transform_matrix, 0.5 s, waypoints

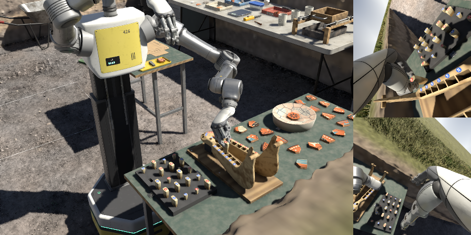R 529 56 604, 0 0 -100, 100 0 0, 104, tips 9 -10 133, 25 112 135, 7 113 135, -11 113 131. L 701 211 159, 42 6 -91, -18 98 -2, 3, tips 16 -37 134, 17 -62 135, 7 -49 67, -11 -47 60. Base. Camera 1727 -537 1055, -76 39 -52, 48 88 -5
right matrix: 0.000 1.000 -0.002 0.529 1.000 0.000 -0.002 0.056 -0.002 -0.002 -1.000 0.604; gripper: 0.104; thumb: 0.009 -0.010 0.133; index: 0.025 0.112 0.135; middle: 0.007 0.113 0.135; ring: -0.011 0.113 0.131
left matrix: -0.891 -0.177 0.417 0.701 -0.167 0.984 0.059 0.211 -0.421 -0.017 -0.907 0.159; gripper: 0.003; thumb: 0.016 -0.037 0.134; index: 0.017 -0.062 0.135; middle: 0.007 -0.049 0.067; ring: -0.011 -0.047 0.060
base: 0.000 0.000 0.000

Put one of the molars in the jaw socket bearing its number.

left matrix: -0.886 -0.199 0.420 0.749 -0.188 0.980 0.067 0.324 -0.425 -0.019 -0.905 0.151; gripper: 0.001; thumb: 0.017 -0.053 0.129; index: 0.019 -0.047 0.129; middle: 0.007 -0.048 0.068; ring: -0.011 -0.046 0.060
